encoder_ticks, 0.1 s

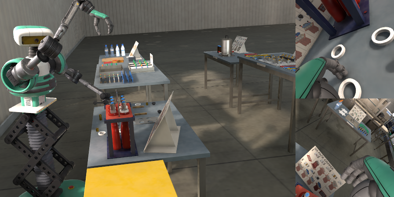R joints 125 15 -60 66 76 -104 34, 502 -31 693, 6 1 -100, 96 27 6, 38, tips 15 20 124, 21 74 125, 4 73 125, -13 74 122, -28 76 109. L joints 16 60 -42 100 68 -35 -21, 425 245 14, 0 -1 -100, -72 69 -1, 68, tips 15 -5 124, 24 -88 126, 7 -88 125, -10 -40 66, -22 -39 59. Torso joints 288. Base. Camera 1000 -1754 799, -15 95 -28, 99 14 -5
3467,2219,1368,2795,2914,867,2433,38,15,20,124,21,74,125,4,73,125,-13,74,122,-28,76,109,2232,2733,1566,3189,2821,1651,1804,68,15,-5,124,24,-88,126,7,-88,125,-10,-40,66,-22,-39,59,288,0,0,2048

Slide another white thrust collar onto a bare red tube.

3468,2218,1368,2794,2914,867,2432,38,15,20,124,21,73,125,4,73,125,-12,73,122,-27,76,109,2229,2736,1567,3191,2824,1654,1803,59,15,-10,124,24,-84,126,7,-83,126,-10,-40,66,-22,-39,59,287,0,0,2048
